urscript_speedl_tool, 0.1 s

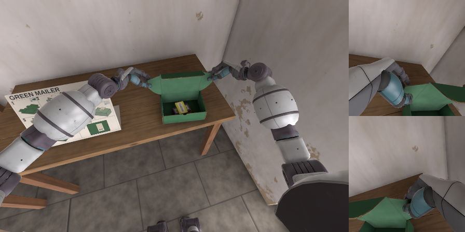R 201 552 654, -79 62 1, 1 0 100, 0, tips 21 49 153, 30 64 155, 6 68 154. L -142 543 605, 77 61 19, 25 -1 -97, 27, tips 21 -33 154, 30 -81 155, 6 -80 155. Base. Camera 743, 0 82 57, 100 0 0

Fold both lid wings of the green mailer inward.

speedl(in_tool([0.000, 0.000, 0.000, 0.00, 0.00, 0.00]), a=5) # right
rq_move(255) # right
set_thumb([0.000, 0.000, 0.000]) # right
set_index([0.000, 0.000, 0.000]) # right
set_middle([0.000, 0.000, 0.000]) # right
speedl(in_tool([0.003, -0.002, 0.046, 0.00, 0.00, 0.00]), a=5) # left
rq_move(216) # left
set_thumb([0.001, -0.027, 0.000]) # left
set_index([0.000, 0.013, 0.004]) # left
set_middle([-0.001, 0.019, 0.004]) # left
set_base([0.000, 0.000, 0.00])
